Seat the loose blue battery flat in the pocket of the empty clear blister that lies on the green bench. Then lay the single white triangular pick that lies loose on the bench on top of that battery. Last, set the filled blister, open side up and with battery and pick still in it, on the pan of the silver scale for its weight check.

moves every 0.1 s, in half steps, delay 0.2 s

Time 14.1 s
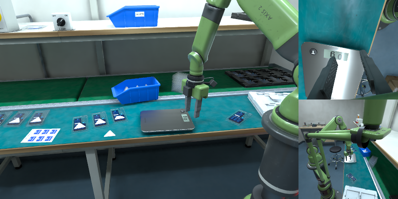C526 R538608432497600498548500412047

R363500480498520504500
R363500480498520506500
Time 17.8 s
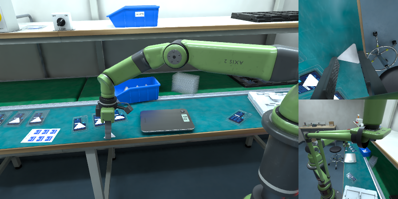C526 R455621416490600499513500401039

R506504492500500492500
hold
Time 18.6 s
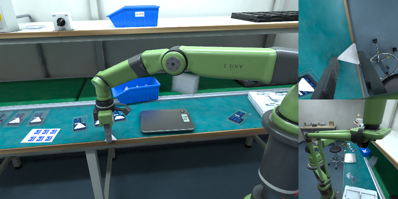C526 R457621412500600500514500401039

hold
hold
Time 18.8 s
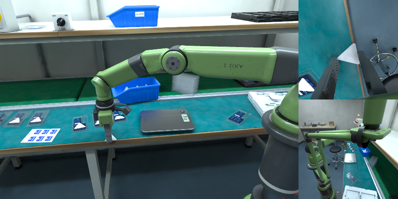C526 R457621412500600501514501401039

R502504502502500500500
R508506504508500500500
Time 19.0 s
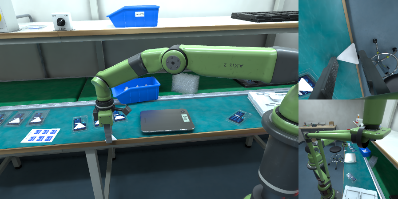C526 R457621412500600500514500401044

R510504504508500500500
R508504502504500500500
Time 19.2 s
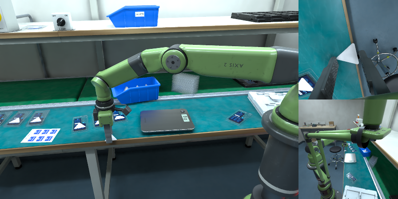C526 R457621412500600502514502401044

hold
R504504500
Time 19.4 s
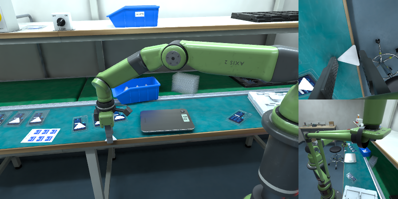C526 R458621412499600505514505401044

hold
R504504500500500500492
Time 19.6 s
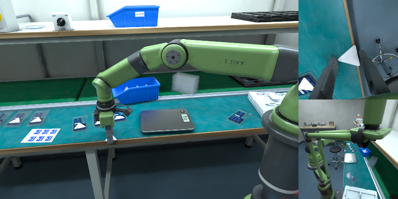C526 R458622413499600505514505401044

hold
hold
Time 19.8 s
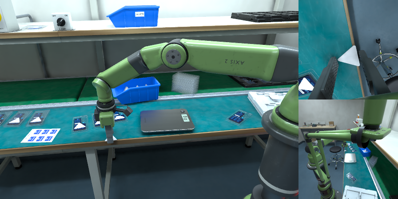C526 R458622413499600505514505401044

hold
R500498498
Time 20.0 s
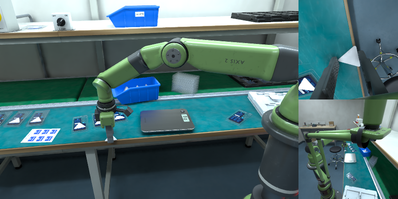C526 R458622413499600505514505401039

R500488498
R500484500
hold
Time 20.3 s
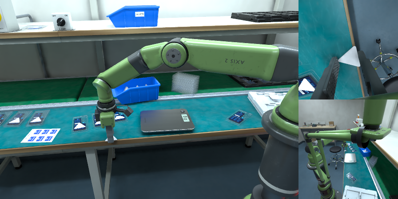C526 R459622413499600505514505401039

hold
hold
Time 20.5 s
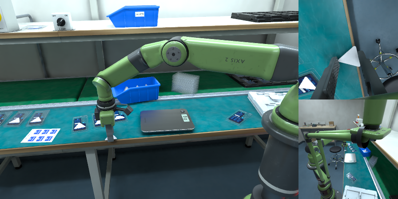C526 R459620412499600505514505401039

R504480498494502498500
R512460500490502498500
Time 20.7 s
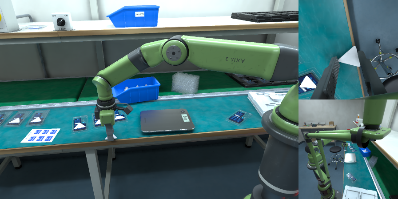C526 R459620413499600505514505401039

R536450507492506498500
R566454514496508500500
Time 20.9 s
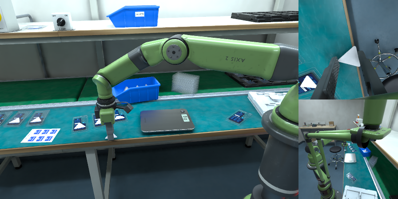C526 R459617412500600502513502401039

R595466519500514500500
R617484527500518500500
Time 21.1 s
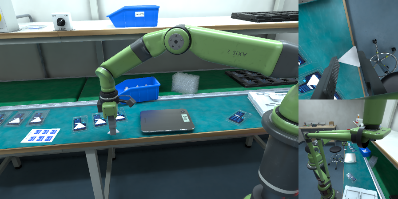C526 R464612413500600500511500401039

R629498528500520498500
R633502528500522498500
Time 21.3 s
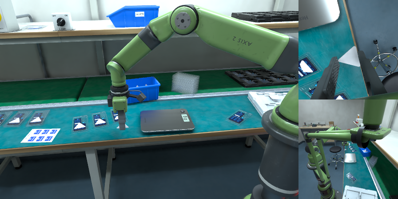C526 R474609416499600500506500400039

R633500526500524498500
R633500528498526498500
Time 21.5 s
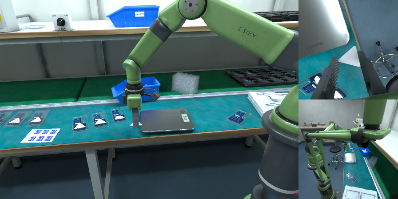C526 R487609419499600500499500400039

R633502528498526498500
R635502528500528498500
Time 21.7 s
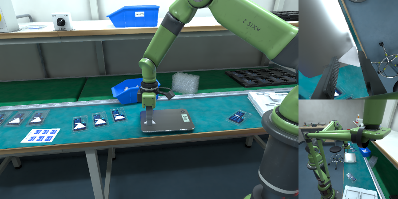C526 R501609422499600500490500401039

R633500528500528498500
R633500530500528498500
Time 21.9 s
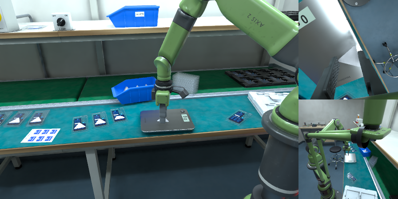C526 R514609425499600500481499402039

R631502530500526498500
R633502528500526498500
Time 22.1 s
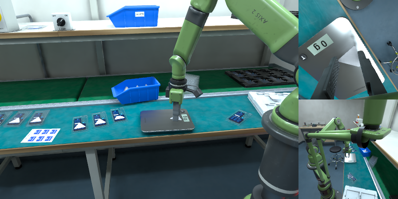C526 R528609428499600500471500404039

R631500530500526498500
R631500530500526498500
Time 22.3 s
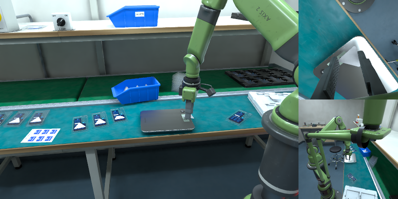C526 R541609431499600500462500408039

R631500530500524498500
R631502530500520498500
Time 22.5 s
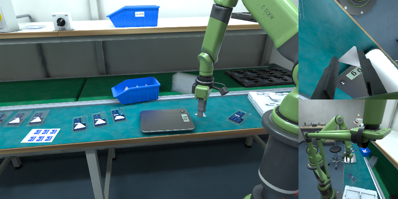C526 R555609434499600500453500412039

R627508528500518498500
R621514528500516500500
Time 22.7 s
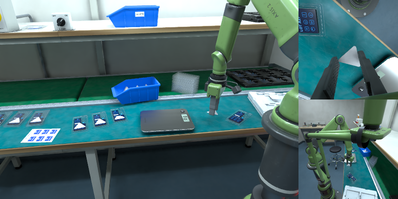C526 R568609437500600500446500416039

R599520523500510500500
R569522518500506498500
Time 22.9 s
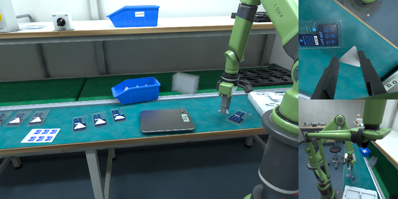C526 R581610440499600500440500420039

R536518509
R516510504
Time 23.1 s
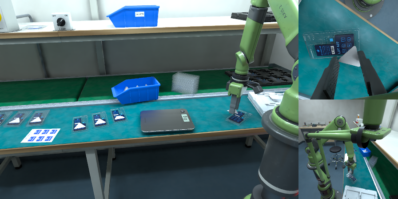C526 R590612442499600500438499422039

R504502502
R500500502
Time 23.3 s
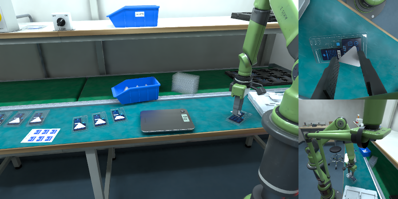C526 R593613443500600500437500422039

hold
R500504500
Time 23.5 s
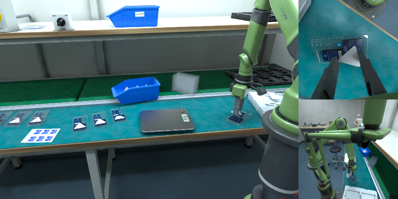C526 R593613443500600500437500422039

R504522498
R506536496
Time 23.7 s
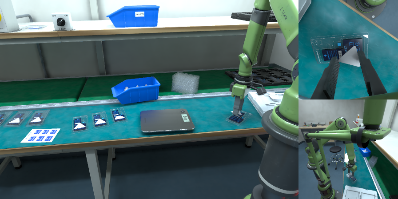C526 R593613443500600500437500422039

R504532498
R502520500500498500506
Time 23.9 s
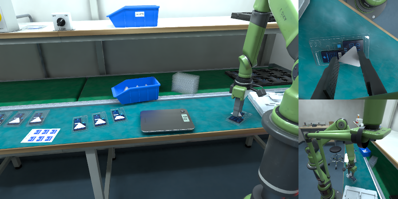C526 R594616443500600500437500422039

hold
R500502500
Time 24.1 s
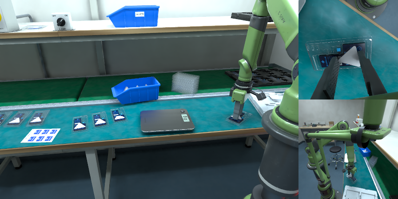C526 R594619443500600500437500422039

hold
hold
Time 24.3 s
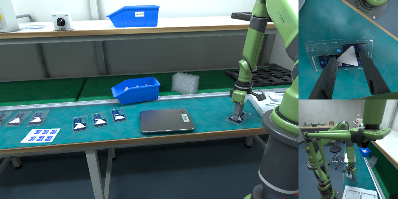C526 R594620443500600500438500422045

hold
R500488500
R500476500500496500533
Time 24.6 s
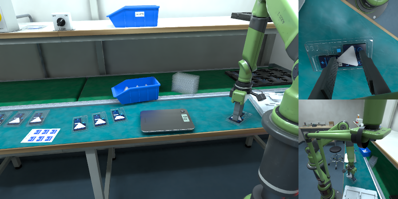C526 R594620443500600500438500422045

R502478500500470500500
R504488500500440500500
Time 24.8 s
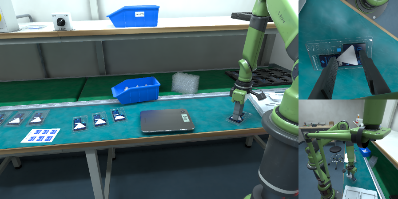C526 R594618443500600500438500421045

R506494502500424500500
R506496502500422500500
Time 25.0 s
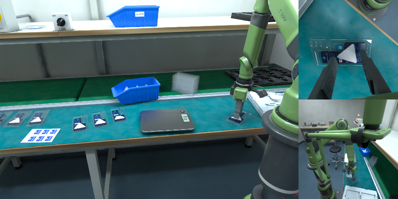C526 R595616443500600500449500414049

R506496502500422500500
R506496502500422500500
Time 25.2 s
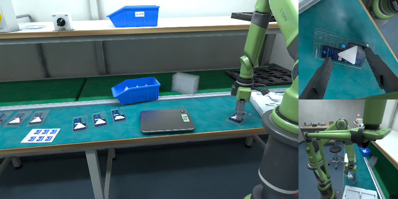C526 R595616443500600500474500403075

R504498500500422500500
R502498500500422500500
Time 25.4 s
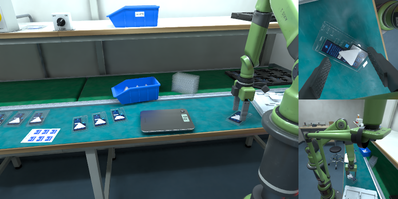C526 R596615443500600500495500400078

R500498500500422500500
R500500500500426500500
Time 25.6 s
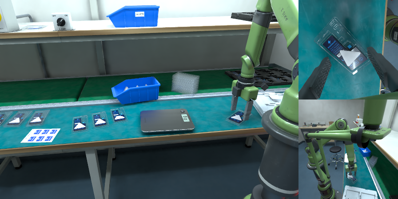C526 R596615443500600500529500404078

R500500500500452500500
R500500500498480500500
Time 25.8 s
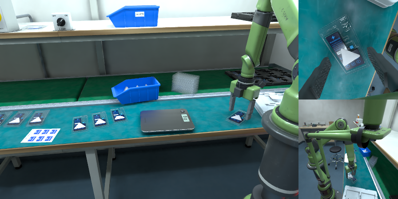C526 R596615443500600500554500416078

R500500500
R500500500500500500500
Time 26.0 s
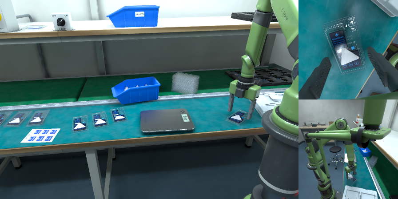C526 R596615443500600500566500424078

hold
R500500500
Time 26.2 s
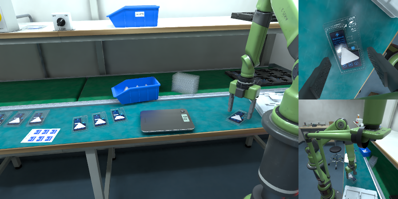C526 R596615443500600500566500425078

R500504500
R500512500
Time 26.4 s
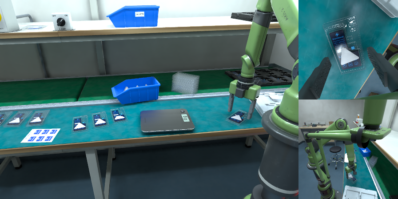C526 R596615443500600500566500425078

R500520500
R500524498
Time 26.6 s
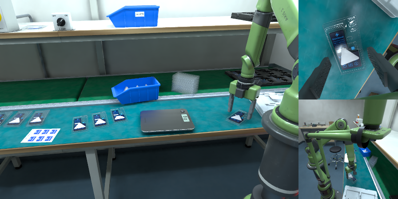C526 R596615443500600500566500425078

R500518500
R500510500
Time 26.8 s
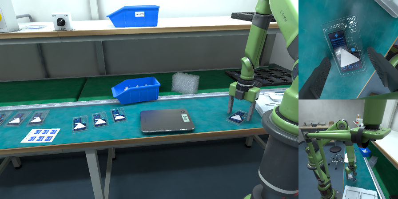C526 R596618443500600500566500425078

hold
hold
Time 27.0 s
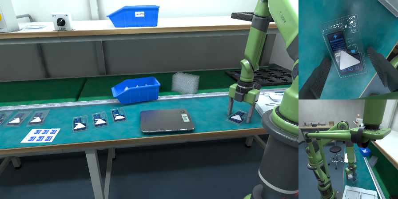C526 R596619443500600500566500425078

R500500500500498500486
hold
R500500500500500500500
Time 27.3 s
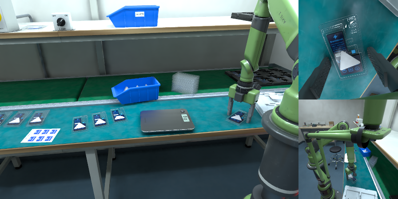C526 R596620443500600500566500425078

hold
hold
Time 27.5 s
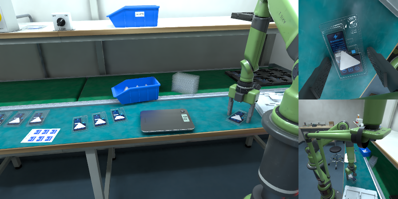C526 R596620443500600500566500425073

hold
hold
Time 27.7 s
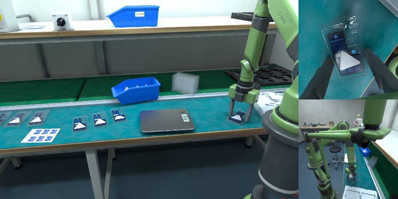C526 R596620443500600500566500425065

hold
R500492500
R498482500
R494464498500498500500
R484452496500496500500
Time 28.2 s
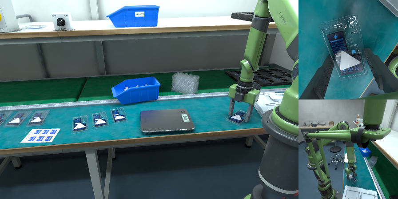C526 R596619443500600500566500425065

R452450497500488500500
R420458494500478500500
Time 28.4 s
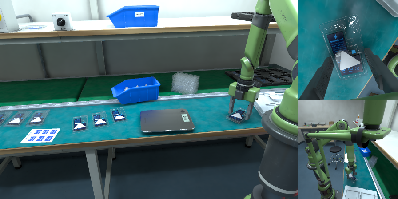C526 R596616443500600500566500425065

R396474491500470500500
R384490489500466500500
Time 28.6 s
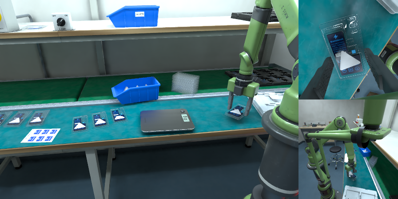C526 R592611443500600500569500428065

R380498490500462500500
R380500490498458502500
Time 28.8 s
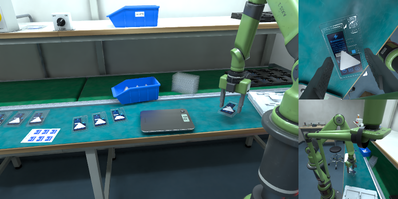C526 R582607442500600500576500435065

R380500492500456502500
R380502490500456502500
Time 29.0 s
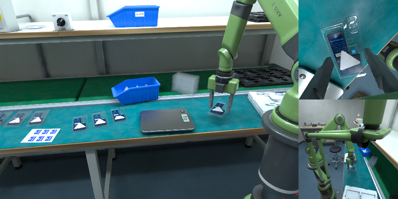C526 R569607440501600500584499445065

R380502490500456502500
R380502492498456502500
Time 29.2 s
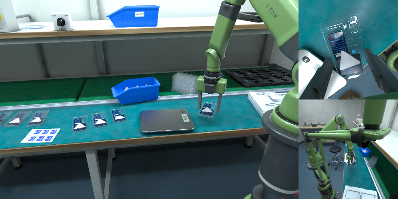C526 R557607439501600500591500459065

R380502492498460500500
R380504490500464500500
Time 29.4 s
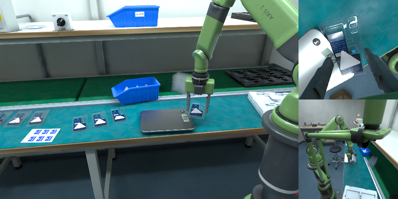C526 R545607438500600500597500474065

R390508489500470502500
R404512493500478502500
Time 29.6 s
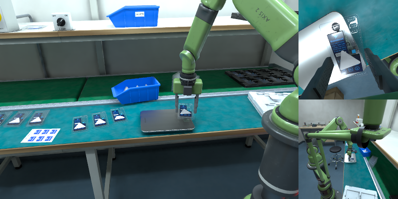C526 R533607437501600500599499488065

R430514496500488502500
R454514497500494502500
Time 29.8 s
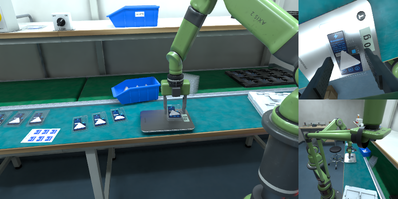C526 R521608436501600500600499500065

R478508499
hold
